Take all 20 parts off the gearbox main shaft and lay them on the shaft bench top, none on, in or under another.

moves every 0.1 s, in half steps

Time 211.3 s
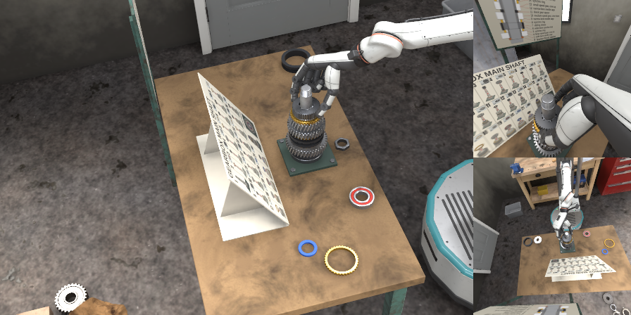C549 R521828579459582460430500572046t522520677i522613678m509562599r486557589l470556580e677784595

Rr500500496l501501497
Rt502535493m500500496r499501496l500501497
Rm500500496r499501496l500501497
hold
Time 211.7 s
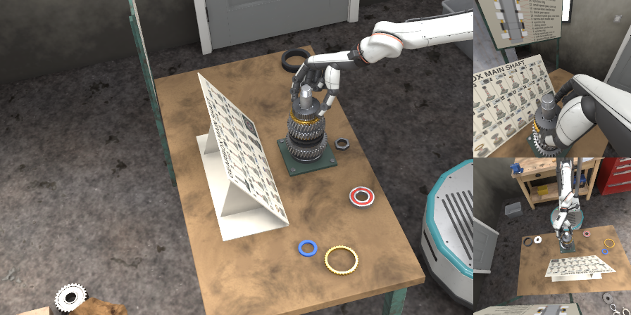C549 R521828578459582460430500572046t522520677i521613678m509562594r486558584l470558576e677784595

R503494501m500501496r500501496l500501497
R503476501
R503450501
R503416503m500501498r500502498l500501499
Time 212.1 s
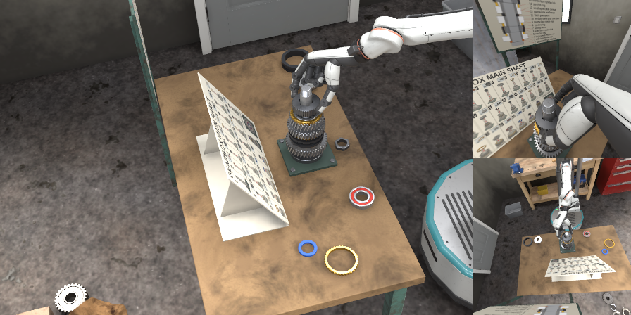C549 R521822578459582460431500572047t520520677i520613678m509563590r486559581l469559573e676784595

R503396503
R503394501
R502404495
R500428474
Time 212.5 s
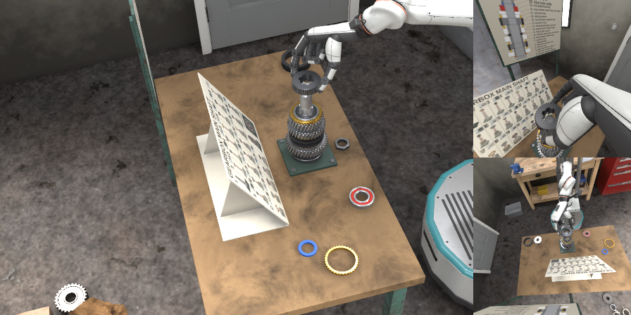C549 R521802578459582461431500572047t520520677i520613678m509564589r486560579l469560572e672785594

R496456450498500501500
R490486422498502501500
R487510405
R486540408501502502500
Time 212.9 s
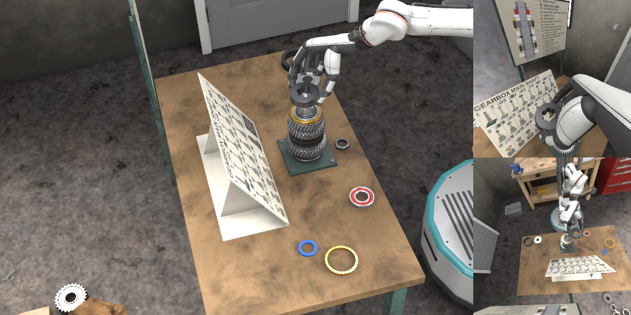C549 R519801560459582461432500573047t520520677i520613678m509564589r486560579l469560572e665788589

R491562423501504502500
R494578441498504501500
R495586454498502501500
R497596462498502501500
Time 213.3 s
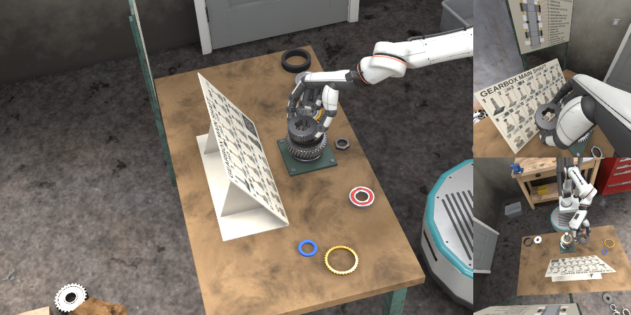C549 R517820547457582462434500575047t520520677i520613678m509564589r486560579l469560572e665789585

R497598468498504501500
R498594470498504501500
R498594470500504500500
R499594472
